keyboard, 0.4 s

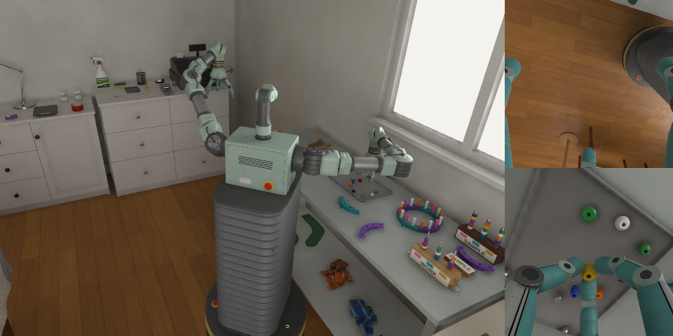R 621 967 1644, 1 100 0, -88 1 -47, 15, tips 0 -15 147, 14 7 147, -14 8 147. L -174 646 1999, 0 100 0, 94 0 -34, 142, tips 0 82 147, 71 -41 147, -71 -41 147. Base. Camera 1044, 1 49 87, 100 -2 0

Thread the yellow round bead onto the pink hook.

R> d48 r32 s73 k1 e1 x14
